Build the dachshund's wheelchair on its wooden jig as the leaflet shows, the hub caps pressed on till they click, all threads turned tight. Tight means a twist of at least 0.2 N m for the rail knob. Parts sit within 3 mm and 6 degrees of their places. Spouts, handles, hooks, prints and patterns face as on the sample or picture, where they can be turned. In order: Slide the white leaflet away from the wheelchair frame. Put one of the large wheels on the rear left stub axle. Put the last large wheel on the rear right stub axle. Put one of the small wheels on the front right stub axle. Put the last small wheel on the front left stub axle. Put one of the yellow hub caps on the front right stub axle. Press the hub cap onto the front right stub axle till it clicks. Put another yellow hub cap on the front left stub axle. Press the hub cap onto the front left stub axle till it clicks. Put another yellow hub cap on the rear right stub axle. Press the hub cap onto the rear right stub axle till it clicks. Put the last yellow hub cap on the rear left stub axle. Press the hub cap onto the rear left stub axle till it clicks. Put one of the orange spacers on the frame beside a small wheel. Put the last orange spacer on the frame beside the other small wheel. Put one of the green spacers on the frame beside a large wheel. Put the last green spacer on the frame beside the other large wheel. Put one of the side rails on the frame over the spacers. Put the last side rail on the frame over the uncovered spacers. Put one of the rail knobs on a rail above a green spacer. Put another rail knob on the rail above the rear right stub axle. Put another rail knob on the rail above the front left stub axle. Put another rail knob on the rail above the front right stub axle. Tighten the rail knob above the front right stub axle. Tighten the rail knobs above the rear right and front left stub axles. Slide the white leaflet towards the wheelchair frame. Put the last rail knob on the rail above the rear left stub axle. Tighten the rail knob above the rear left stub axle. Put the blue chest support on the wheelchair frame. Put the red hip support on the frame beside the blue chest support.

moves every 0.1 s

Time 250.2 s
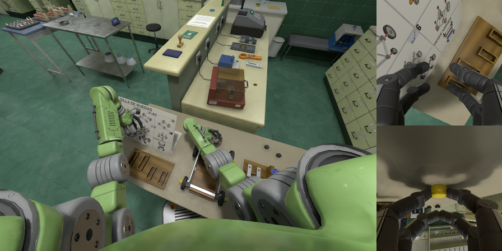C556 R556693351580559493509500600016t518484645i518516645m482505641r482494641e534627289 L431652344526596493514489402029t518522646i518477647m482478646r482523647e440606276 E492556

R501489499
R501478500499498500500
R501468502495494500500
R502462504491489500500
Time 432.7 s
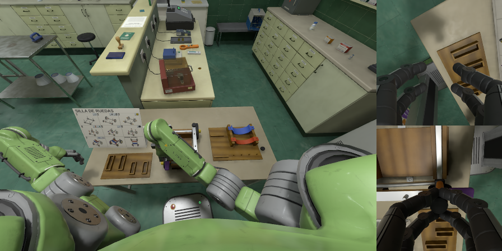C556 R475662311500600500504500400000t519494646i518506646m482506645r482494645e534616265 L363656294515599494541500591038t518527646i518473646m482473646r482527647e420598258 E492556

R501501499
hold
hold
hold
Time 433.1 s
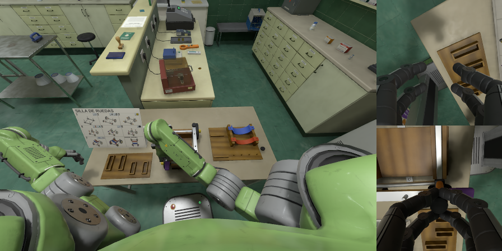C556 R475662311500600500504500400000t519494646i518506646m482506645r482494645e535616265 L363656294515599494541500591038t518527646i518473646m482473646r482527647e420598258 E492556

R501501499
R501503498
R501503498
R501502498
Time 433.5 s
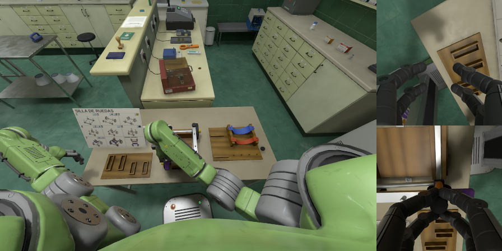C556 R475664310500600500504500400000t519494646i518506646m482506645r482494645e535617265 L363656294515599494541500591038t518527646i518473646m482473646r482527647e420598258 E492556

R501503498501500500500
R501504498
R501504499
R501504499
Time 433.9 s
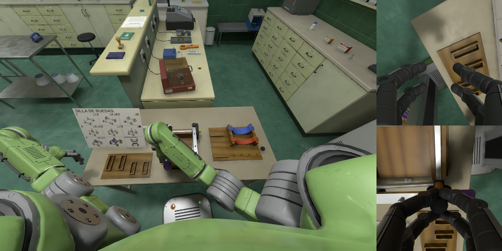C556 R475665310500600500504500400000t519494646i518506646m482506645r482494645e535618264 L363656294515599494541500591038t518527646i518473646m482473646r482527647e420598258 E492556

R501505499
R501505499
R501504499
R501503499
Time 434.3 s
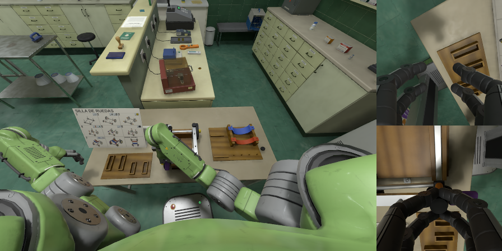C556 R474667310500600500504500400000t519494646i518505646m482506645r482494645e535619264 L363656294515599494541500591038t518527646i518473646m482473646r482527647e420598258 E492556

R502503499i500487494
hold
hold
hold
R502502499500512500500
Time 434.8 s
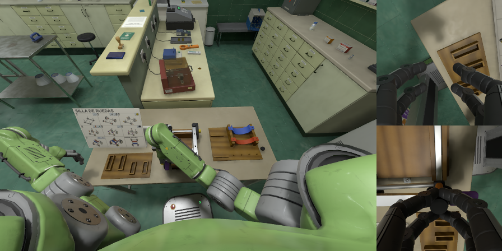C556 R474668311500600501504501400000t519494646i518505646m482506645r482494645e535619264 L363656294515599494541500591038t518527646i518473646m482473646r482527647e420598258 E492556

R502502499500532500500
R502502499499546500500
R502501499499551500500
R502501499500552500500
